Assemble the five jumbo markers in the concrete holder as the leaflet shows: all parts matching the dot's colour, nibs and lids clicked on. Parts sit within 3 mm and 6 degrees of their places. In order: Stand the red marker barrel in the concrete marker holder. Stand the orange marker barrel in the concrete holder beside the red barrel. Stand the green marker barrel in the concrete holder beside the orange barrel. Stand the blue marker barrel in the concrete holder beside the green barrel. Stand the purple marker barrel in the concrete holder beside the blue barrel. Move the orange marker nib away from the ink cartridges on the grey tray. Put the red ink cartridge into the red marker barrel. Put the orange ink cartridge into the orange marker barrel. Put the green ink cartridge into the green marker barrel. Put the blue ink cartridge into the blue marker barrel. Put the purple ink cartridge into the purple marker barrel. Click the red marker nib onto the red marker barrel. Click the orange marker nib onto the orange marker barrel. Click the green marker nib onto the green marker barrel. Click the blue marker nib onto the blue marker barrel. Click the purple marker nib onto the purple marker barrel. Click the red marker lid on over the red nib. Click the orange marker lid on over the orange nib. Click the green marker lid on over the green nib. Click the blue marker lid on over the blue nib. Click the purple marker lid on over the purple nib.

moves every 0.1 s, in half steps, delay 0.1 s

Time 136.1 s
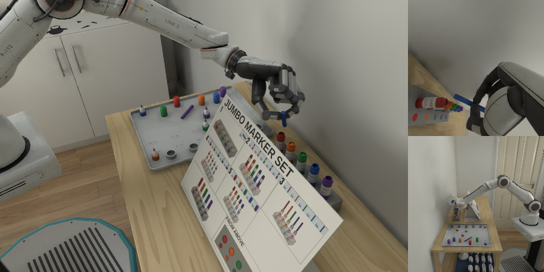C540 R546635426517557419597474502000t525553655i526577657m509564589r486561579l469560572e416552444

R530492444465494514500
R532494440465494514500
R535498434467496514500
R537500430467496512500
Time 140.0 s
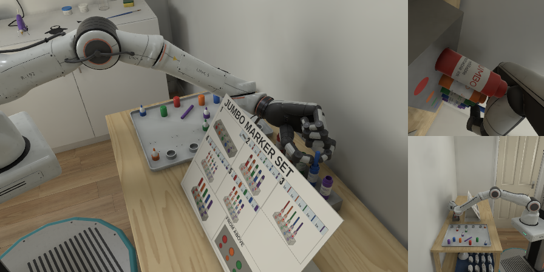C540 R562648400513518402599497513000t524552655i526578657m509564591r486560580l468559573e432581438

Rt500494500i499508500m500500503r500499505l500499502
Rt500494500i499508499m500501506l502496505
Rt500497500m500500507r500496506l501498504
Rm500499506r500498507l502497505
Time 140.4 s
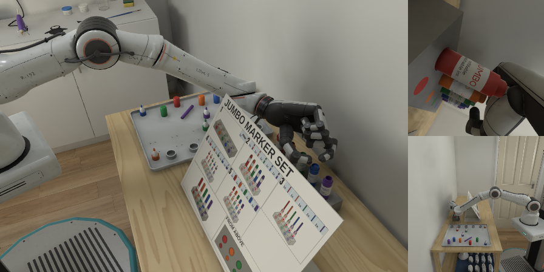C540 R562648399513518402599497513008t524546655i525586657m509564594r486559584l469557576e432581438

Rr500499506l501498504
Rm500500503r500501505l501499504
Rm500500503r500500503
Rm500500503r500500502l500501502
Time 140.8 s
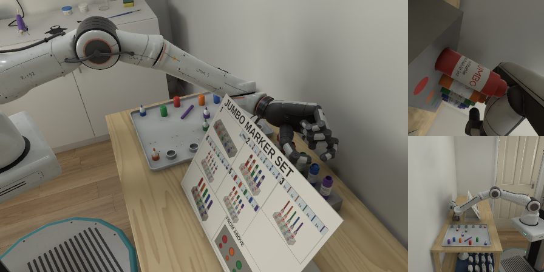C540 R562648399513518402599497513009t524545655i525588657m509563600r486557591l470554582e432581438

Rm500500503l500501502
Rm499500503r500500501
hold
R496494500m500499502
R489482507502500500500
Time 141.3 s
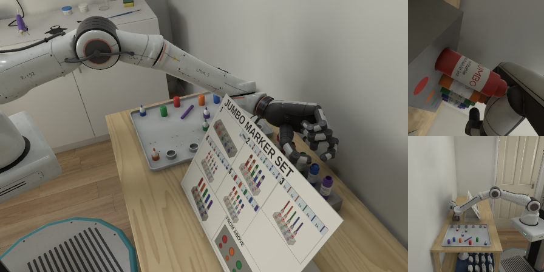C540 R562648399513518402599497513009t524545655i525588657m509562604r486557594l470556584e432581438

R481472519506498500500m500500501
R459476543514496501500
R437488564522496502500
R426494575528498500500
